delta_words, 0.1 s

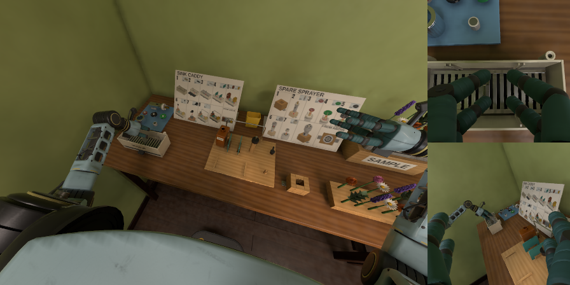R 348 275 274, -84 7 54, 52 41 75, 112, tips 19 -66 131, 19 66 131, -19 66 131, -19 -66 131. L -371 575 494, 14 87 47, 95 1 -30, 17, tips 19 17 131, 19 -17 131, -19 -17 131, -19 17 131. Base. Camera 696, 0 80 60, 100 0 0

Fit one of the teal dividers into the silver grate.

R right 0 L right 65 up 7 near 10 tipaway 2 tipright 1t500499500i500500500m500500500r500500499 B500500500
